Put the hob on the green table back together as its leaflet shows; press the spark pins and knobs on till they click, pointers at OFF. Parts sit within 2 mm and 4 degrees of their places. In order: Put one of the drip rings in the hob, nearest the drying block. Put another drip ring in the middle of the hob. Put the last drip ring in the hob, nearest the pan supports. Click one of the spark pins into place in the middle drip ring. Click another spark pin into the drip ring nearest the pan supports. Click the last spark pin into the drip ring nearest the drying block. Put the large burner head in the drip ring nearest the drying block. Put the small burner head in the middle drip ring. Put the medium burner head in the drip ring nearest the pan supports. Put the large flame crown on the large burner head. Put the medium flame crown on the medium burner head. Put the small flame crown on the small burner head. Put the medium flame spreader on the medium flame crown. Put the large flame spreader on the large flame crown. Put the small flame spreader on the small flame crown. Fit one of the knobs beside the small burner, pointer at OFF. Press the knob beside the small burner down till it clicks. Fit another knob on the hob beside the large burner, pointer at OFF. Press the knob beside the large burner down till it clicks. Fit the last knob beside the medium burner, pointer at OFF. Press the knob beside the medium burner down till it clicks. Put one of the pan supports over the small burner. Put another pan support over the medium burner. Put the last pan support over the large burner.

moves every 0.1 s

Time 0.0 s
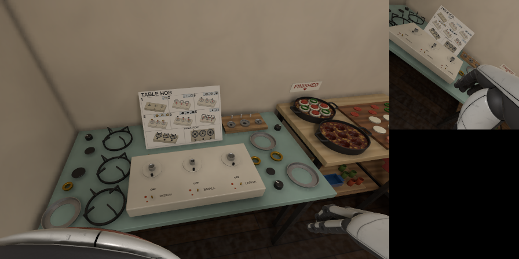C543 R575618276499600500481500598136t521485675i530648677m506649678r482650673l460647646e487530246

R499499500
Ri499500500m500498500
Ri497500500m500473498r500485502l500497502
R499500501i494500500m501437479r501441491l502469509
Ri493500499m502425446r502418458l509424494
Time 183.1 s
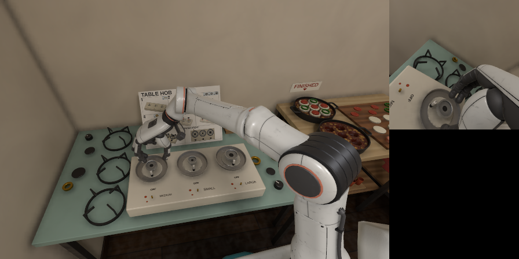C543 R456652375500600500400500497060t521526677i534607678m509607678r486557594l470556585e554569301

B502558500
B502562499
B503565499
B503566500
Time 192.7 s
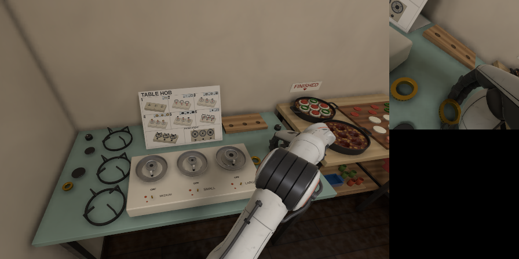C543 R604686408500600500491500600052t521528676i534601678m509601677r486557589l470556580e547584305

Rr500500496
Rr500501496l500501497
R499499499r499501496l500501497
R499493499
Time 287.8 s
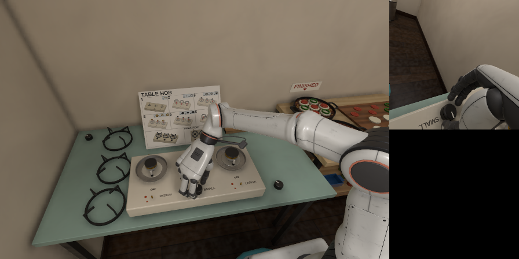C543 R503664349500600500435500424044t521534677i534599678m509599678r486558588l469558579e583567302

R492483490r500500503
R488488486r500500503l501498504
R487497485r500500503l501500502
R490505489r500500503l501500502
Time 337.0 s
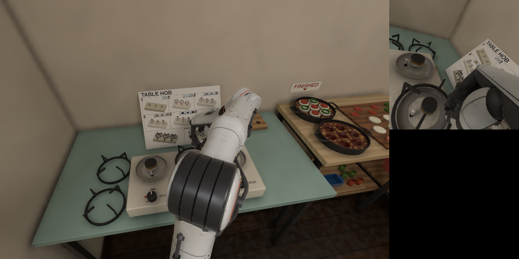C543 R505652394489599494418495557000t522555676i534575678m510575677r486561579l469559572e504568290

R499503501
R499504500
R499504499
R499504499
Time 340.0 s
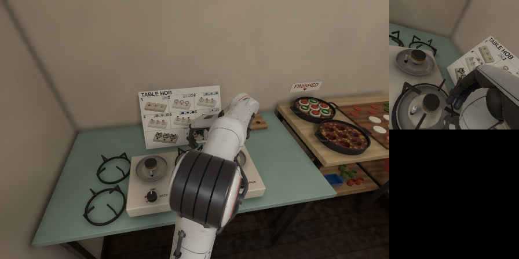C543 R505656394489599494418495557023t521544676i534589678m509589678r486557594l469555585e504568291

R499472499i500501500
R496468497
R480473490
R463483482501500499500
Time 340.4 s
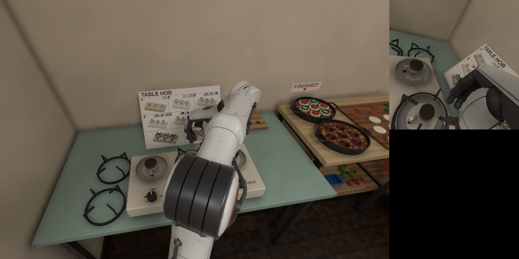C543 R501645393489599494418494557026t521543676i534590678m509590678r486557594l469555585e502567286

R452491477501500498500
R449496476
R449500476501500499500
R450502475501500499500
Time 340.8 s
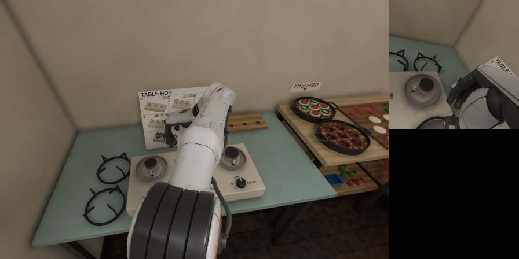C543 R480643383492600495418496557026t521543676i534590678m509590678r486557594l469555585e494563271

R450502475501500499500
R449503475501500499500
R449504476501500499500
R449505476502500499500
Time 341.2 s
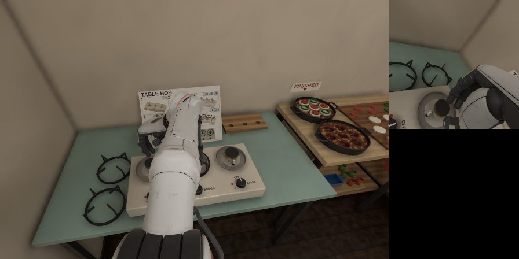C543 R458644372495600496418498558026t521543676i534590678m509590678r486557594l469555585e492563258

R450507476
R450509476501500500500
R451512477501500499500
R452515477
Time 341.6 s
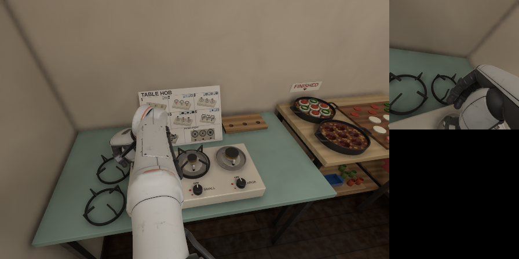C543 R436649362499600498418500558026t521543676i534590678m509590678r486557594l469555585e495563251

R455520479501500500500
R461525481501500500500
R471529486501500500500
R482530492
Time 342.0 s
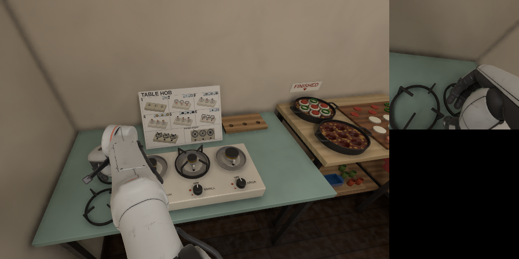C543 R419659354501600499418501558026t521543676i534590678m509590678r486557594l469555585e496563254

R491526496501500501500
R497519498
R501510500
hold
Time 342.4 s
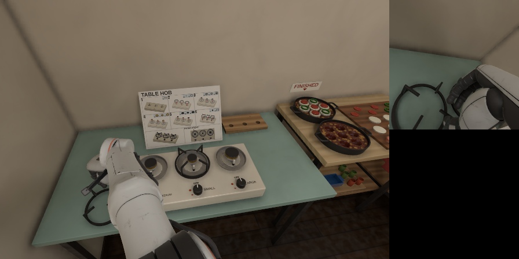C543 R417668353501600500418500558026t521543676i534590678m509590678r486557594l469555585e495563256

hold
hold
hold
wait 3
R501504501500501500500
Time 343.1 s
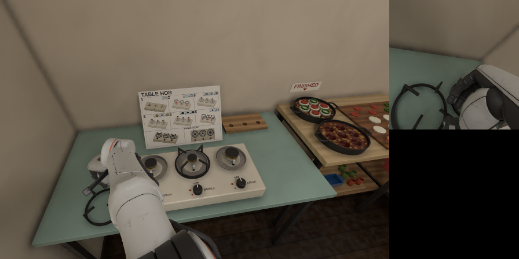C543 R417668353500600500419500558026t521543676i534590678m509590678r486557594l469555585e495563256

R500510501
R499514500500501500500
R500515499
R501513499
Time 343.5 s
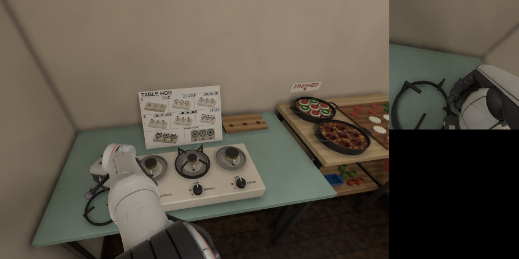C543 R417674353500600500419500559026t521543676i534590678m509590678r486557594l469555585e494563259

R501510500
hold
hold
hold
hold
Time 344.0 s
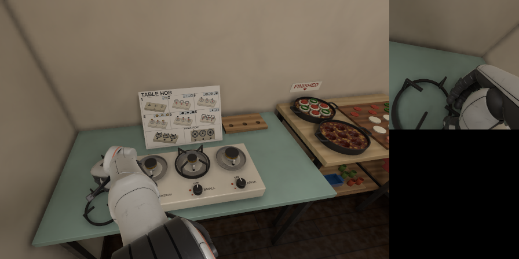C543 R417676354500600500419500559026t521543676i534590678m509590678r486557594l469555585e493562260

R501500500t500503500i500497500m500498500
Rt500505500i500495500m500495500
Ri500495500
R500500499t500504500i500494500m500495500
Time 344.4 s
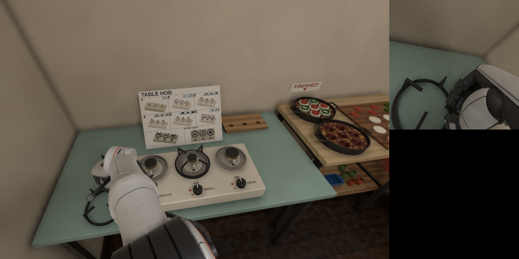C543 R417676354500600500419500559017t521547676i534585678m509585678r486557594l469555585e493562260

Rt500504500i500494500m500495500
Rt500504500i500494500m500495500
Rt500504500i500494500m500495500
Rt500504500i500499499m500495500
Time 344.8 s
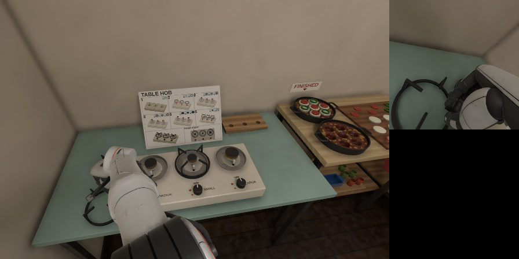C543 R416676354500600500419500559005t522552677i534578679m509579678r486557594l469555585e493562260

Rt500504500m500495500
Rt500499500m500498500
Rt501513496i498492498m500494497r500500498l501500498
R501500500t503527489i497485495m499488493r500500496l501501496
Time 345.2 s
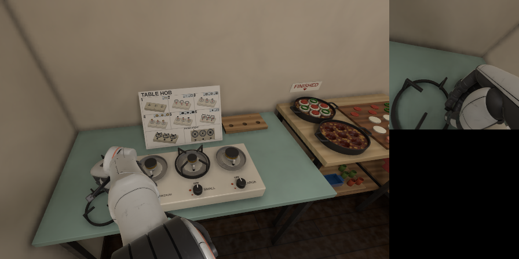C543 R416676353500600500419500559001t522554676i534577677m509577678r486557592l470555584e493562260

Rt504537483i496481493m499483490r500500496
Rr500500496l501501496
R501498500t504535484r500500496l501501496
R501493500r500500496
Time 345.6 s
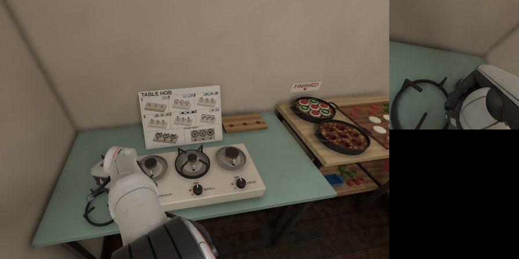C543 R416676353500600500419500559000t522555676i534576678m510576677r486557587l470557578e493562260

R501485500r499501496l500501497
R501476500500500500500r499501496l500501497
R501468501499500501500
R502459504499501502500i495481492r500501497l500501497
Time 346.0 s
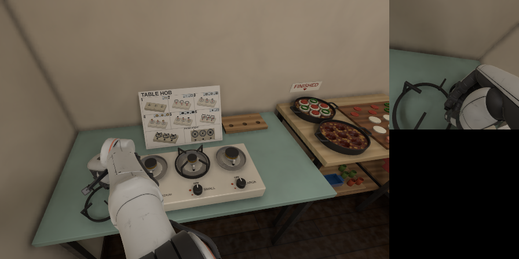C543 R417665354499600500419499559000t523555676i535576678m510576677r486558583l469558575e495563256

R504454509498501502500
R510454517498501503500
R518459523498501503500m497485492r500502499l500501499
R530470527498501503500
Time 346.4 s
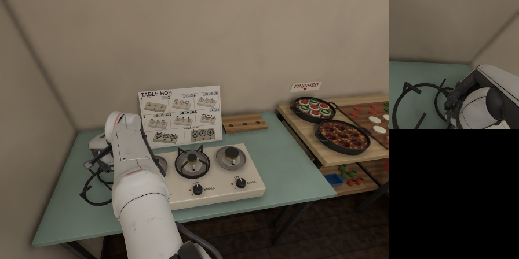C543 R422647362495600498420497561000t522555676i535576678m509576677r486560580l469560573e496563254

R540480528497500503500
R545488528498500502500r499502499
R547492526498501502500
R547495525498501502500
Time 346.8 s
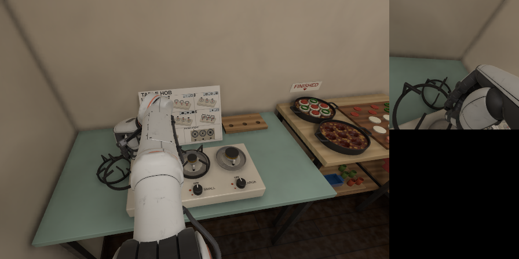C543 R441642373491599496421495561000t522555676i535576678m509576677r486561579l469560572e493563258

R548496525
R546497524
R542499521499501500500
R533506515
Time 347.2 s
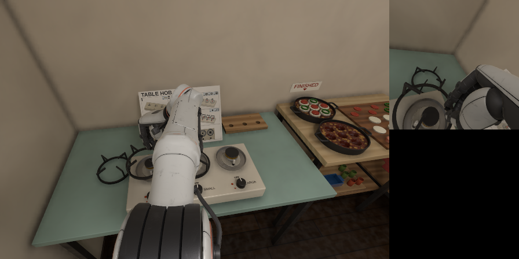C543 R460642383489599495422495562000t522555676i535576678m509576677r485561579l469560572e492563267

R524513509499500500500
R512516503
R504515500
R500508499
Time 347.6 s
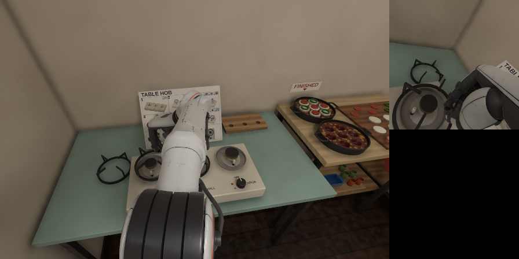C543 R464649385489599495421495562000t522555676i535576678m509576677r485561579l469560572e493563272

hold
hold
hold
hold
R500499499i494480491m499486493
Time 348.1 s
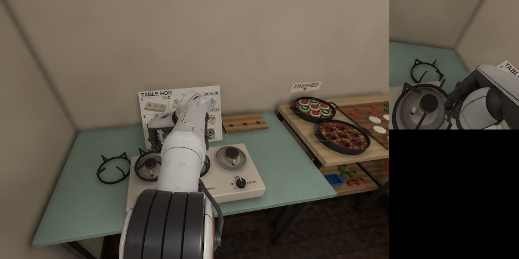C543 R464649385490599495421495562000t522555676i535576678m509576677r485561579l469560572e493563272

hold
R500498499
hold
R500498499
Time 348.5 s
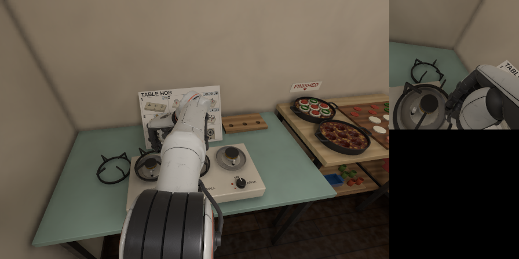C543 R464649385490599495421495562000t522556676i532577678m508576677r485561579l469560572e493563271

hold
R499500499499499502500
R498502501499497502500
R498503502498495502500
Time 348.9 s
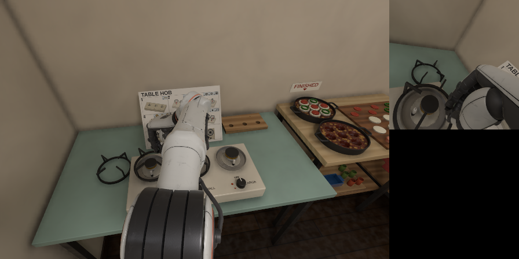C543 R464649385489599494420494560000t522556676i532577678m508576677r485561579l469560572e493563273

R497503501498494503500
R498502501499496502500
hold
Rt504534485
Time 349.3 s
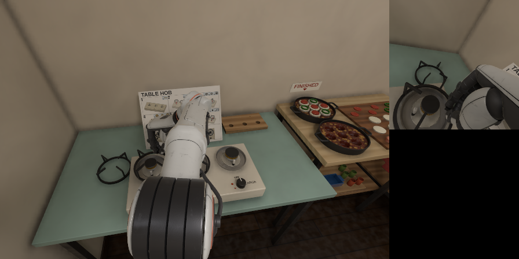C543 R462651386487599492417494555000t522556676i532577678m508576677r485561579l469560572e493564277

hold
hold
R500499500
R498501501
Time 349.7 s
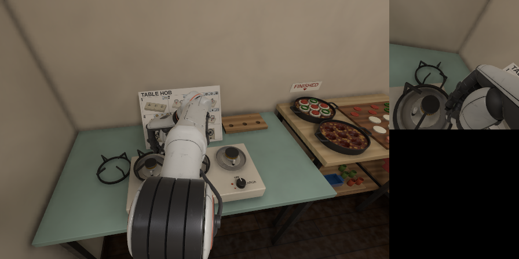C543 R462651386487599492417494556000t521556676i532577678m508576677r485561579l469560572e493564277

R497503501
R497503501
R498503501500499501500
R499503501
